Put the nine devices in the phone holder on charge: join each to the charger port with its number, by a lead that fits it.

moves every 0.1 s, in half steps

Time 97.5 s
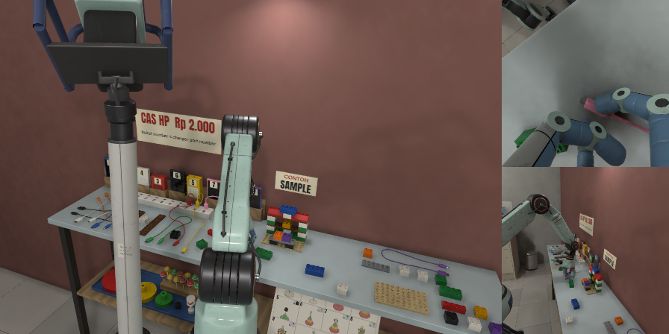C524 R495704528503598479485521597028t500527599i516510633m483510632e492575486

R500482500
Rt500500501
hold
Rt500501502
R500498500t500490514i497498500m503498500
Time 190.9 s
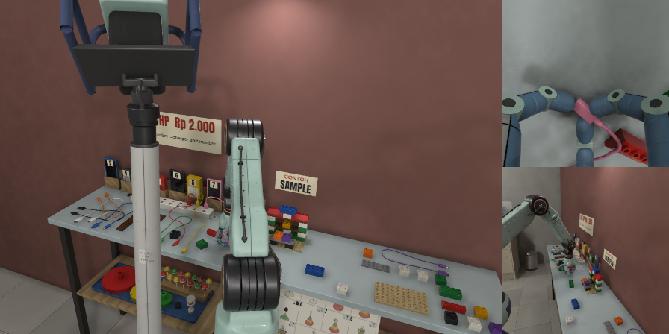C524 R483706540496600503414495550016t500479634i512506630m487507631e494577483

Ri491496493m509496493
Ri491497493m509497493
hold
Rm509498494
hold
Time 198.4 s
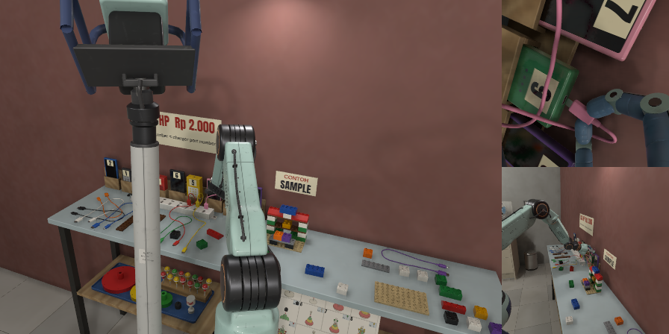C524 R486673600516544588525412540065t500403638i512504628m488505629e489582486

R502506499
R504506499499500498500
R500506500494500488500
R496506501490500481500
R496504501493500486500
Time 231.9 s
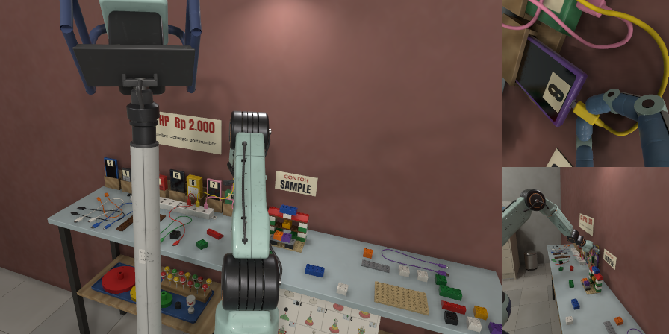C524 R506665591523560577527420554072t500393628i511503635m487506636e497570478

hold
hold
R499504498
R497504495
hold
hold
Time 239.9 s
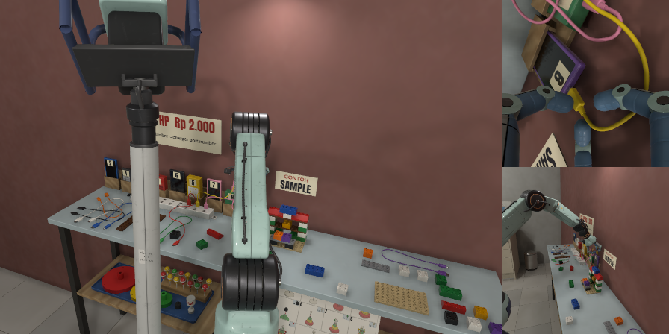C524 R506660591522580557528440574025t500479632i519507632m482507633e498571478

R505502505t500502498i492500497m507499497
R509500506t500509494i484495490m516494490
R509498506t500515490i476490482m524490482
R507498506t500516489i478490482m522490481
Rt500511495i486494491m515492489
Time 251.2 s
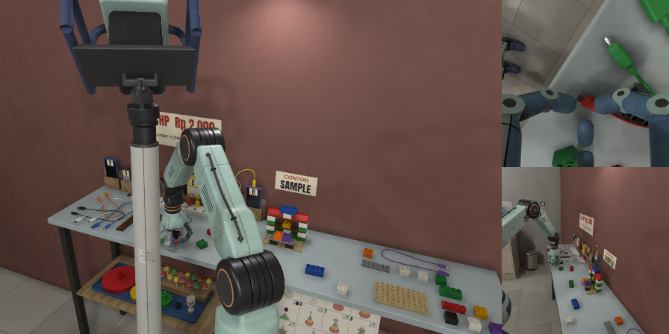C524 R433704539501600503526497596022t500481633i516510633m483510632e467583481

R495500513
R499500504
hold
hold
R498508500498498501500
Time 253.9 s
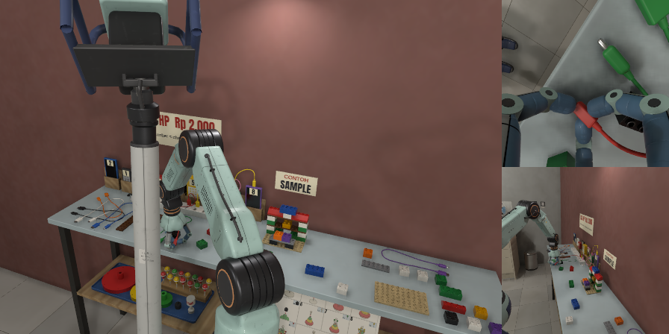C524 R432706539502600507526493596014t500480632i511504630m488505630e465585481

R502490500i491498495
R504472499
R509450498
R513432499502500499500
R520412503509502498500
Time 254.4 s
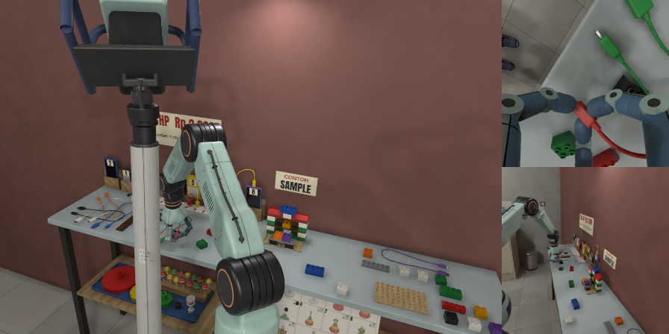C524 R434697539502600508525492596014t500480633i511504630m488505630e468578478

R525392506515504497500
R528382511521506499500
R531384516525506498500
R538384523528506496500
R542390532528506494500
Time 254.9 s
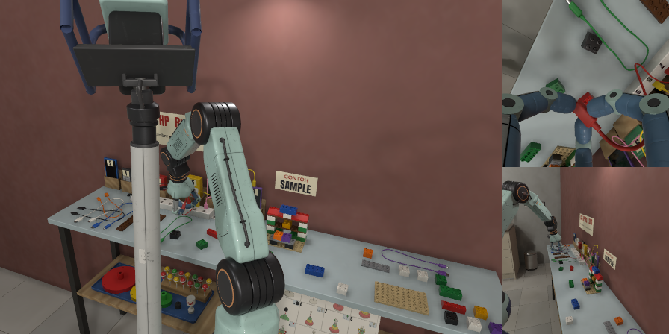C524 R442666544504596528529472591014t500480633i511504630m488505630e478560463

R545398543530506495500
R549408555531508497500
R553418570531508497500
R555432581532506495500
R556456595530506495500
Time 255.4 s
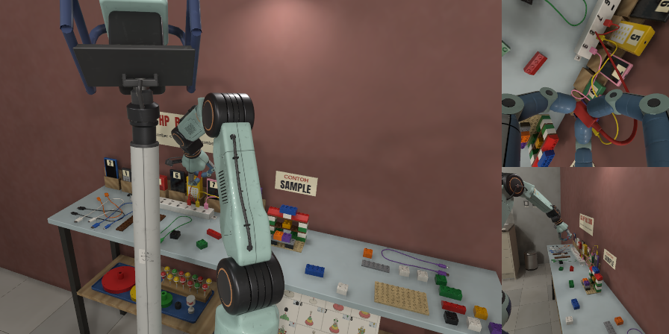C524 R456642561510584554533447578014t500480633i511504630m488505630e485554456

R552482605530506497500
R542508609528506496500
R534528609523506497500
R523542594519504498500
R513546577513502499500
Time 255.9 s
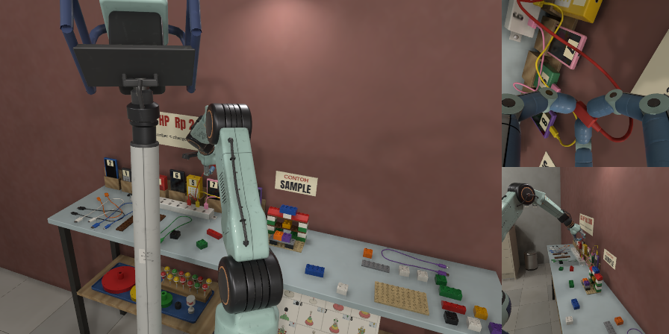C524 R467644589515571569536431563014t500480633i511504630m488505630e484565470

R505540557509500498500
R501534541504500499500
R499520520
hold
hold
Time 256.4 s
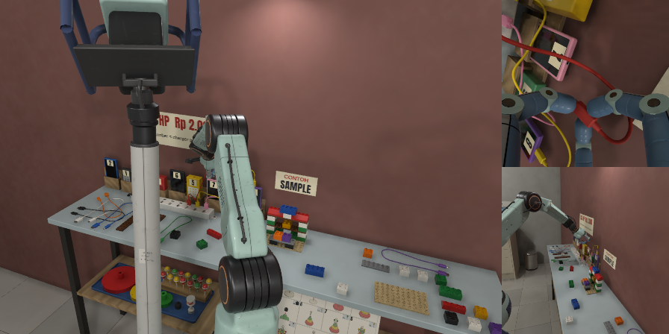C524 R467651598515568572535429560014t500480633i511504630m488505630e483573478

R500500500
hold
Rt500486504
Rt500484504
Rt500484503
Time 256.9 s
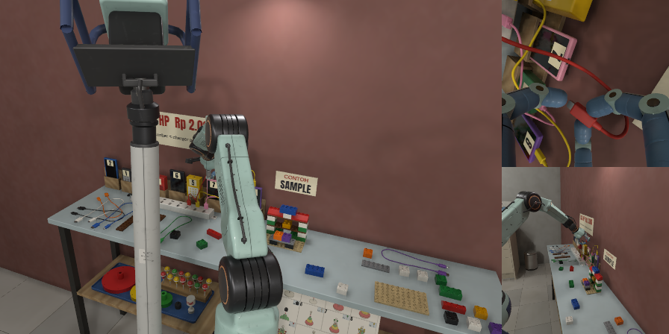C524 R467651598515568572535428560022t500468637i511503630m487504629e483573478

Rt500484501
Rt500484501
Rt500483501
Rt500480501
Rt500480500
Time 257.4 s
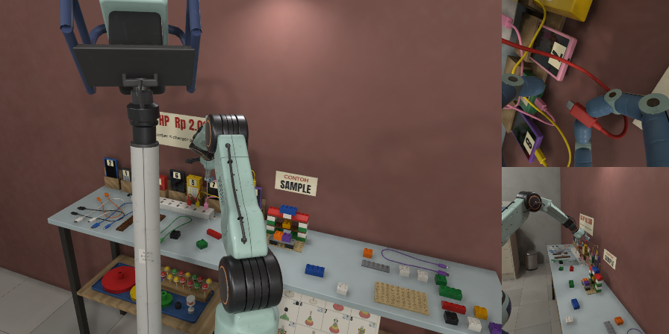C524 R467651598515568572535429560039t500442638i511503629m487504629e483573478

Rt500483499
Rt500486499
hold
hold
R494510515504500499500
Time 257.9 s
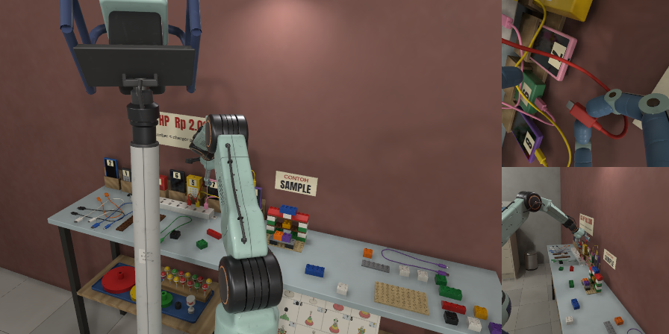C524 R467651599515568572535428560051t500425637i511503629m487504629e483573478

R489520530509500498500
R487528536513500499500
R487530536515500499500
R492530527513500499500
R493528519511498498500
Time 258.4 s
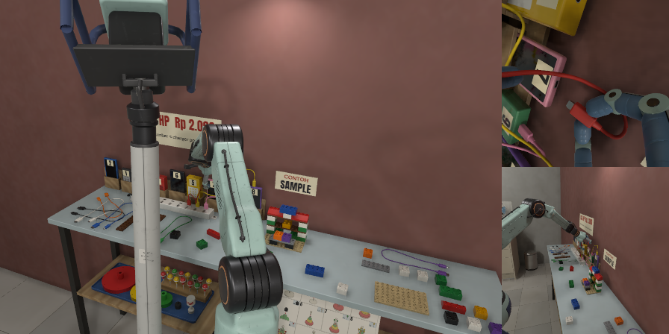C524 R464659607516560579534422552051t500425638i511503629m487504629e480581484

R496516509
hold
hold
hold
R501508502508498492500
R501516504516496483500
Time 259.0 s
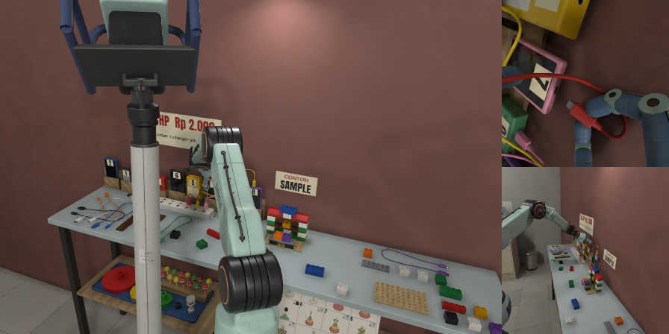C524 R464660608517556581531419550051t500425638i511503629m487504629e479583485

R499520506517496481500
R499516506516496483500
R499510504511496488500
hold
hold
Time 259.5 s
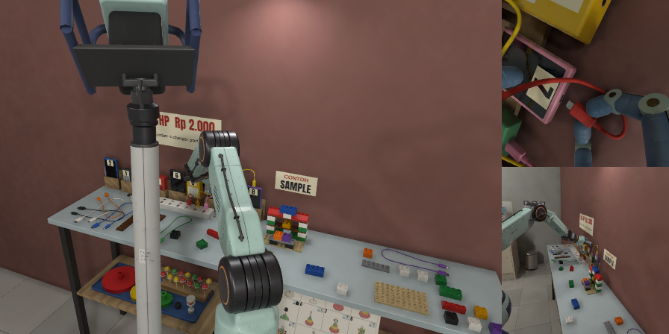C524 R464663610520545587519411541051t500425638i511503629m487504629e477587487

hold
hold
R500504500502500500500
R500508500502498499500
R500512500
R500510500
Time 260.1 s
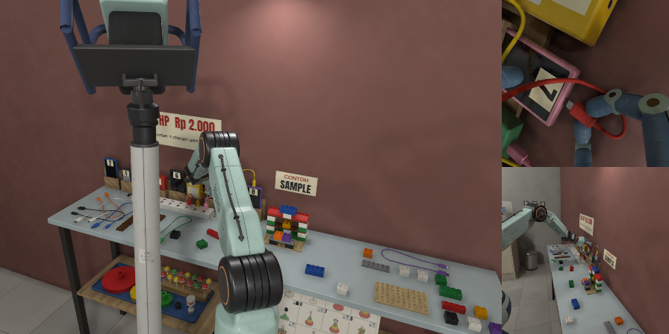C524 R464665610519544588519410540051t500425638i511503629m487504629e477588487

R500508500500500498500
R500506500499500496500
R498506501496500491500
R498504501494502490500
R498504500488502497500
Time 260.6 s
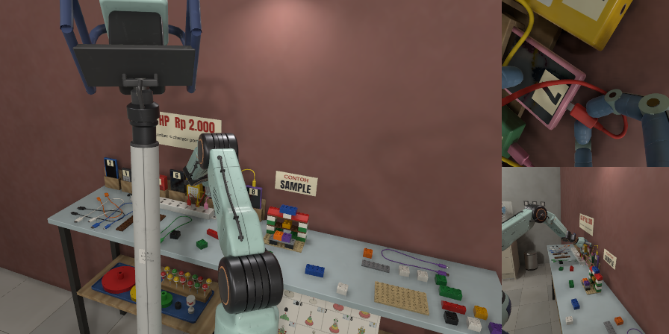C524 R464666610522544587514410542051t500425638i511504629m488504629e476589488

R499504498480500506500
R500502498477500509500
R500502498477500509500
hold
R498504500
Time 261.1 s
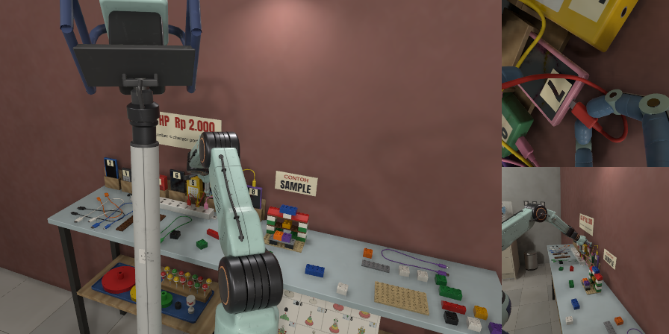C524 R464667609519559578519419556051t500425638i511504630m488505629e477588488

R498504500498500501500
hold
hold
hold
R500506502
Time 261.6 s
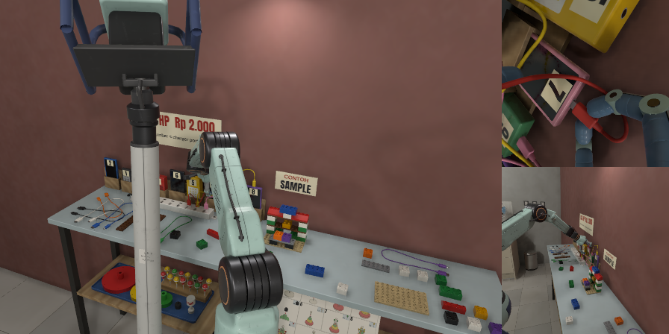C524 R464667609519560578519420557051t500425638i511504630m488505629e477588488

R498508500
R498508500
R500508500
R501510502
hold
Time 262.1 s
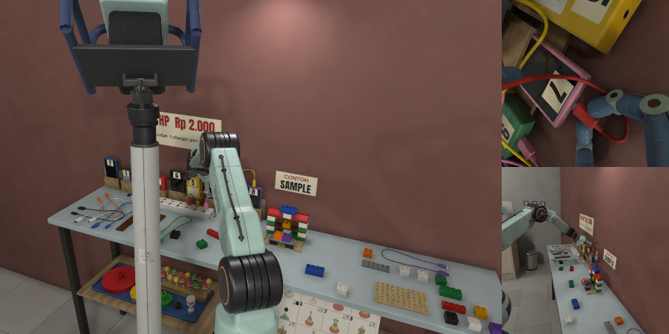C524 R464667609519560578519420557051t500425638i511505630m488506629e477588488

Rt500490499
hold
Rt500490499m507498496
Rt500490498
R500506500t500490498
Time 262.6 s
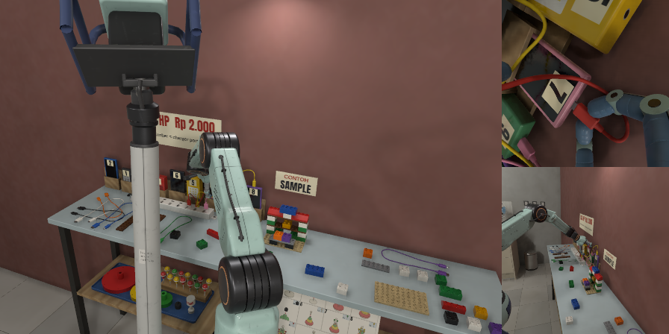C524 R464667609519560578519420557059t500413636i511505630m488506629e477588488

R500504500t500490497
Rt500491496
Rt500492496
Rt500492496
hold
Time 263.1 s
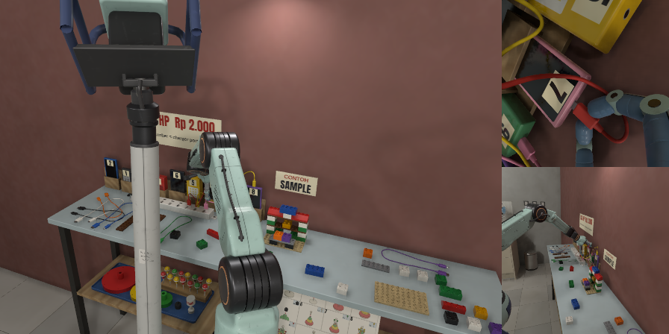C524 R464667609519560578519420557068t500400632i511505630m487506629e477588488

hold
Rt500496497i493497501m507497501
Rt500497498
hold
R500504502i491497497m508498498
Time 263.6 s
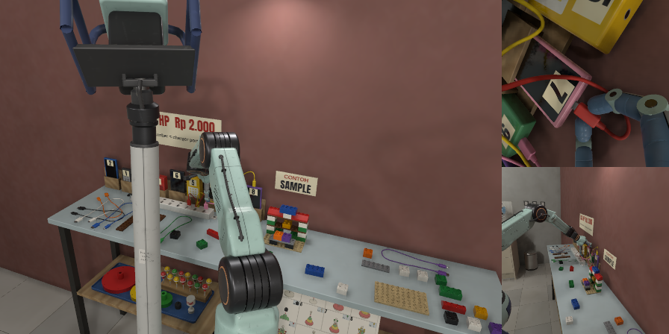C524 R464667609519560578519420557071t500395629i512505634m488505633e477588488

Ri491497497m508498498
Ri491497497m508498498
Ri491497498
hold
hold
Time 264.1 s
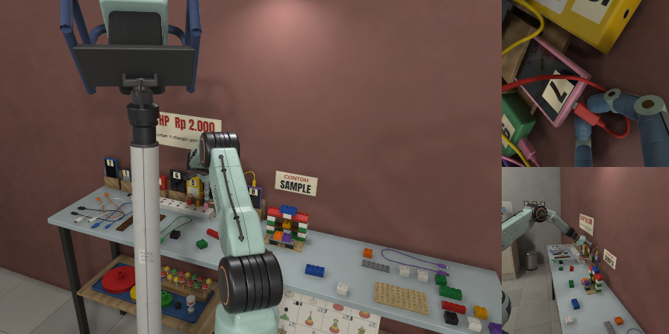C524 R464667609519560578519420557071t500395629i511504637m487504635e477588488

hold
hold
R500504498
R499504496
hold
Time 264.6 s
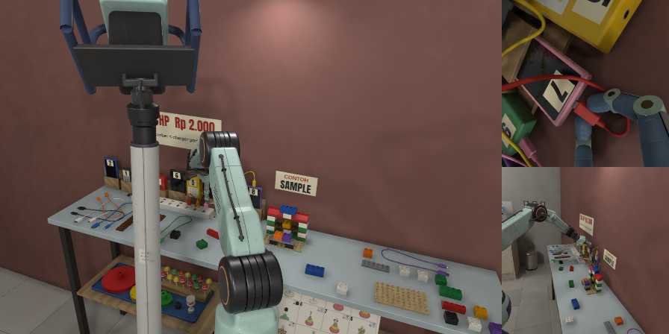C524 R464667608519560578519420557071t500395629i511504637m487505635e477587487

hold
hold
hold
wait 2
R500506498
R501508496
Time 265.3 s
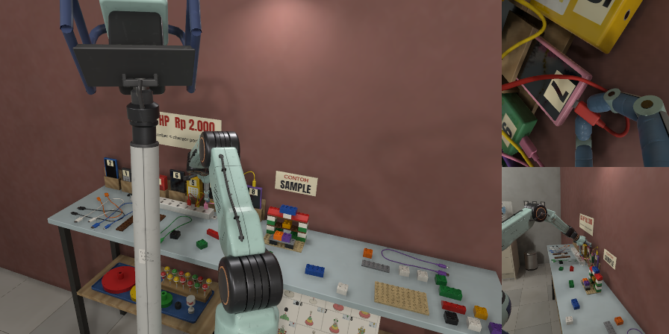C524 R464667608519560578519420557071t500395629i511505637m487505635e477587487

hold
R500510498
hold
R502510500
hold
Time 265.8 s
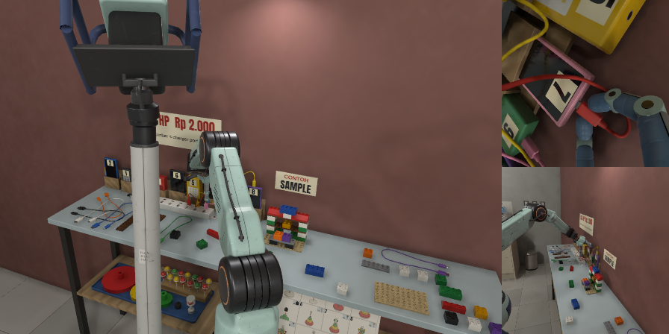C524 R464668608519560578519420557071t500395629i512505638m488506635e477587487

hold
hold
R502504500
R502502500
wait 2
Rt500499502i506504500m493504500
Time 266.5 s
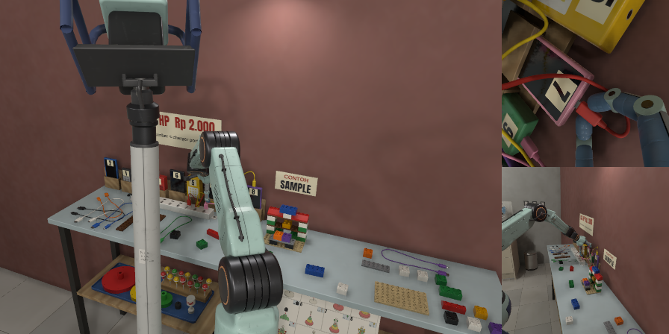C524 R464667608519560578519420557071t500395629i512505638m488505635e478587487

Rt500514511i506504498m494504498
Rt500518513i506505498m494504498
Rt500516511i509507502m489507504
Rt500507505i512508505m491506505
Ri504503504m498502504
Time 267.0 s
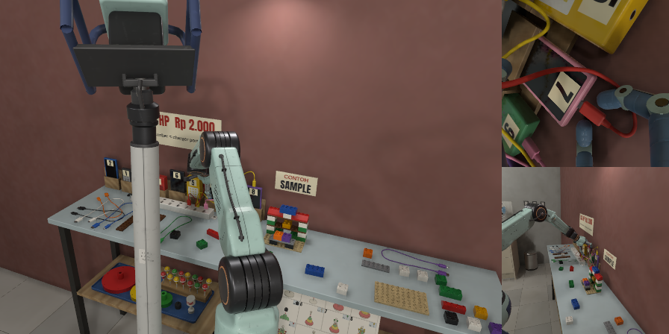C524 R464668608519560578519420557075t500412643i522512638m478511636e478587487

Rt500500501i501501504m503501503
Rt500499500i497499503m506500502
R501500502t500498500i496498503m508500502
Rt500496499i496499503m506502503
Ri498502503m500504504
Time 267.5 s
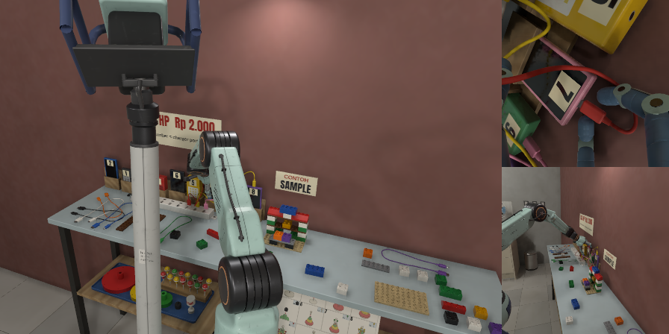C524 R464668607519560578519420557072t500410643i521510642m485510639e478587487

Ri503506504m492506505
Ri509511504m485508506
R503496505496500499500
R504486507489504502500
R504478509483506504500
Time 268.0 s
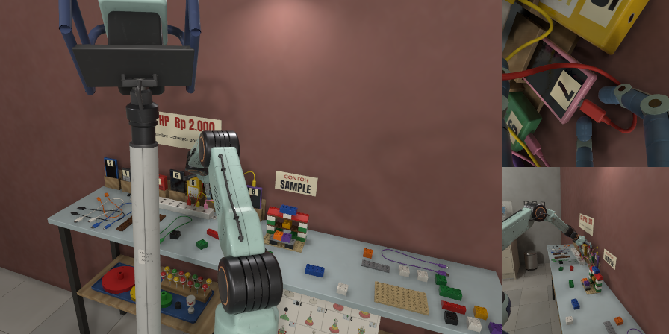C524 R463667607520563575520422560078t500408643i523512645m479510642e477587487

R504474509481506504500i504504500m494506502
R504476509481506504500i505507499m493511502
R504482509483506504500i504510499m493516502
R502486509483506504500i504513500m493518503
R502484509483506504500i504516501m491519503
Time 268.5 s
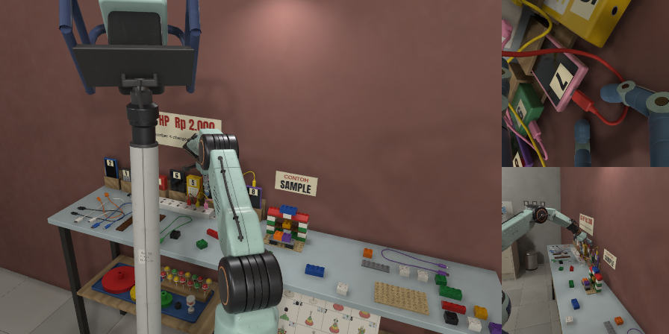C524 R463663607521575562526434571083t500408643i526512642m474511643e477590489

R504486509485506503500i504517503m492519503
R506492510
hold
hold
hold
Rt500505501i500500503m505499500
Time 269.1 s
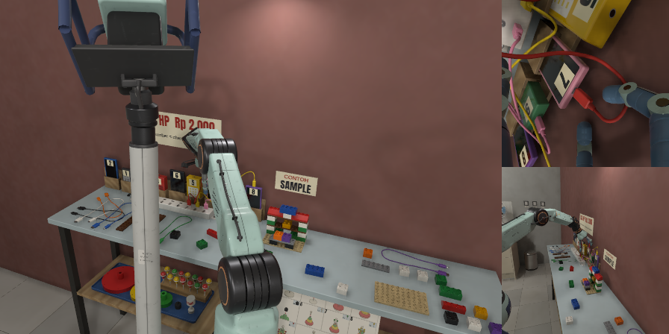C524 R463662606522580556529440574086t500408643i526514643m472515644e476594490

Rt500519508i498499503m507499500
Rt500527510i497499503m509499500
Rt500527508i497505503m509503500
Rt500528505i497511502m505508501
Rt500526502i500514500m500512501
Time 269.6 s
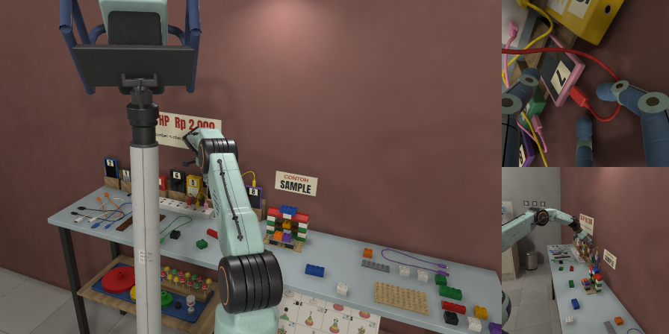C524 R463661607522579557529439574056t500440653i524508645m480510643e476594491

Rt500523500i502515499m493515502
Rt500517498i500514497m493514501
hold
hold
hold
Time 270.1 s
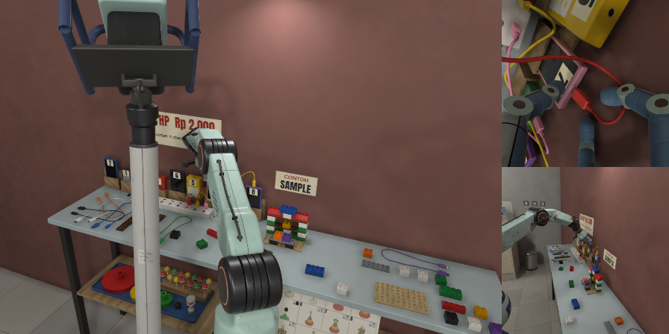C524 R463661606522580556528440574041t500466652i523513641m479514642e476594491

hold
R508498510t500501490i503502491m494501491
R509500512t500503485i502501491m495501491
Rt500502482i501501493m497500493
R506500508500500502500i494499499m506498498
Rt500504494i495501501m504499500
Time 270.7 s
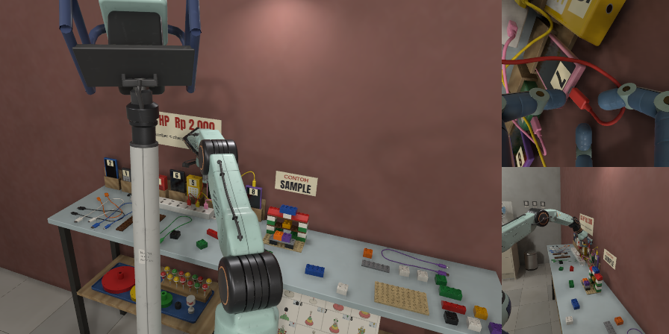C524 R463662607522580557529439574036t500470634i522509632m479510632e476595491

Rt500504498i495501501m505500501
Rt500508499i496501500m504500500
Rt500508499
Rt500505500m502501500
R503500503t500504500
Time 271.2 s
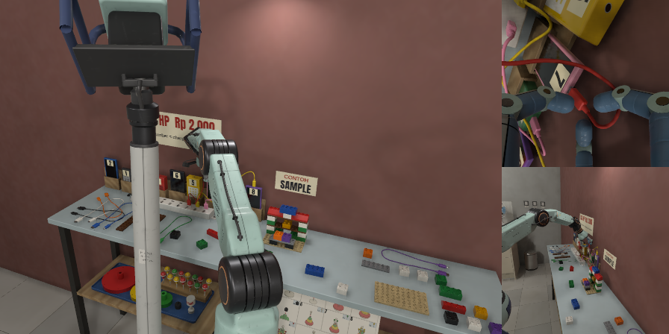C524 R463662608522580557529439574024t500479633i518507632m483508632e477595491

R503500505t500502498i494499497m506498497
R504496509t500509494i485494491m515493491
R504496511t500515490i478490483m522489483
Rt500516490i478490483m522489483
Rt500512494i484493489m516492488
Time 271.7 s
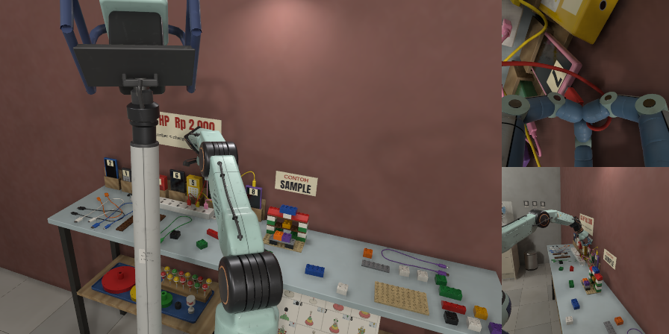C524 R464661609522580556529440574000t500490626i507501625m493501626e476597492

R502498500t500508498i486495493m514495492
Ri485495492m515494491
R500506498t500510495i483494489m517493488
R499510494t500509496i485494490m516494489
R498514491t500507497i487495493m513495492
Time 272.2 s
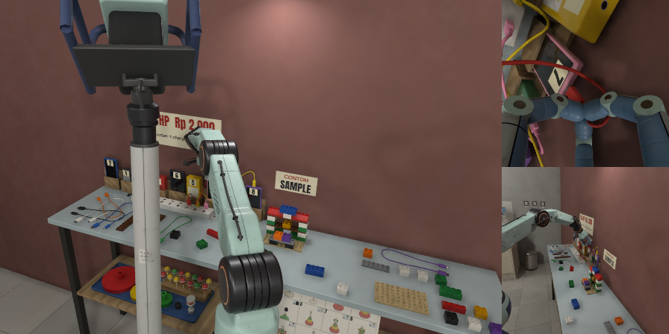C524 R464661608521580557529439574000t500492629i507502629m493502629e477595491

R497516493t500504498i490496495m510496494
Rt500500501i494499499m506498498
Rt500496503i499502502m501501501
Ri500502502m500501502
Ri500502502m501501501
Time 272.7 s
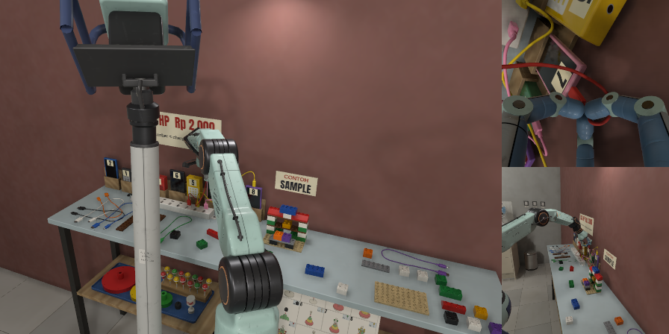C524 R463662607521580557529440574003t500489631i507504631m492505632e476594491

Rt500501502i502502502m499501501
Rt500504501
Ri501500501
Rt500505500
Rt500503498i495497497m505496497
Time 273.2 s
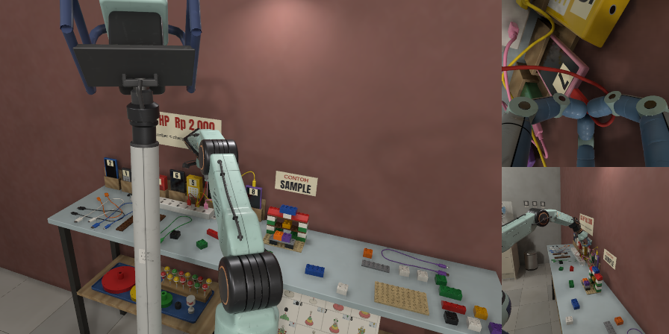C524 R463663607522580556529440574003t500493633i509505633m491506633e476595491

R500504500i494497496m506496496
R500508500t500502497
R500514500t500503498i494496496m506496496
R500518500i493496496m507496496
R501518502t500504498i492495495m508495495
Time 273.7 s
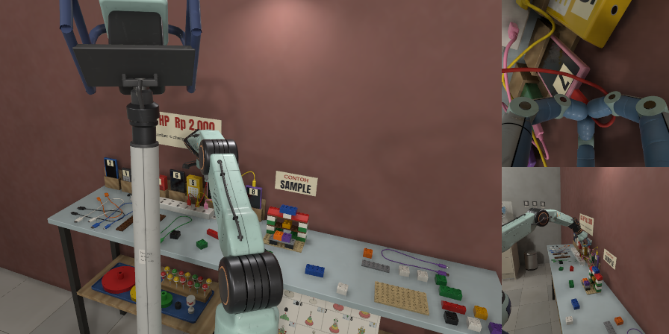C524 R463663607522579557529439574002t500494631i509506632m492506632e476595491

R501518504
R503518507t500504497i491494494m509494494
R503518507
R501518504t500505497i489493493m511493493
R500518500
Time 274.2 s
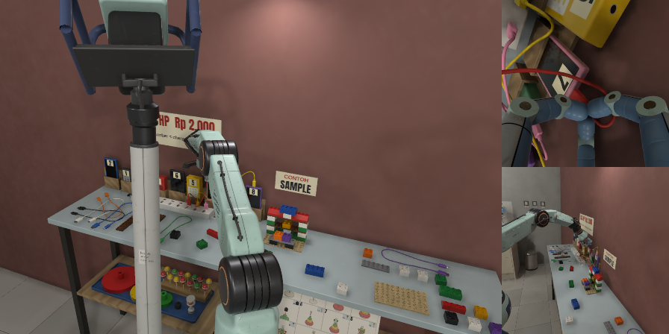C524 R463663607521579557529439574001t500495631i509506632m492506632e476595491

R499518498t500506496i488493491m512492491
R499518496
Rt500506495i487492490m513491490
R501518504t500507495i486491489
Ri485491489m514490489
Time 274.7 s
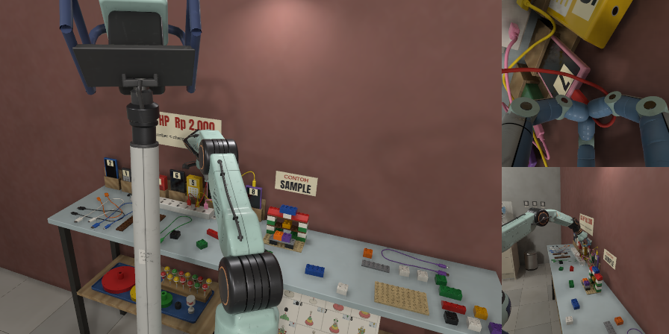C524 R463663607521579557529439574001t500496630i509506632m492506632e476594491

hold
Rt500508494i484490487m516490487
hold
Ri483490486m517489486
R501510502t500505496i486491489m513491489
R501502502t500496499i496497495m504496495
R501498502t500487503i505502500m494502500
R500496500t500486503i508505500m492504500
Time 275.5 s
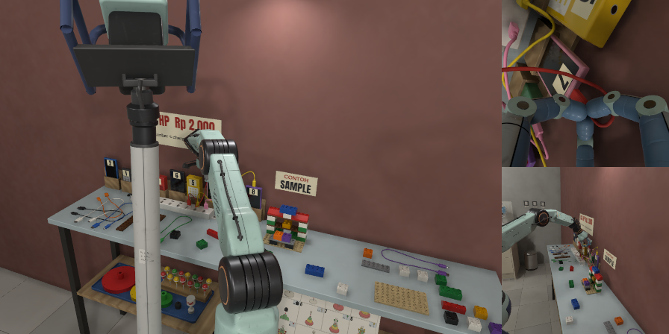C524 R463663607522580556529440574003t500491630i509504631m491504631e477595491

R499490498t500489503i509507502m491506502
R496480491i506504501
R492478480t500499500i502501501m498502501
R487480466
R488488471m501500500
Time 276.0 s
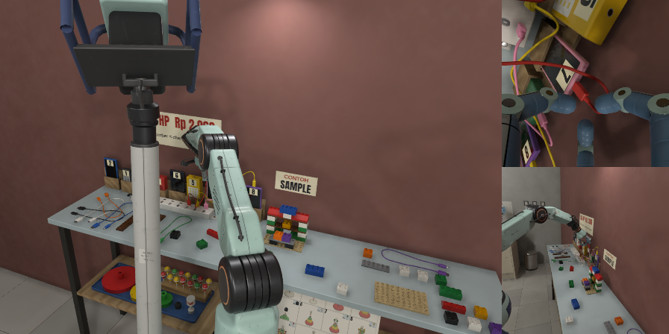C524 R462659603522580556529440574023t500481633i517510633m483510633e476588488

R494494488
hold
hold
R496498481t500498500i502501500m498501500
R494496457
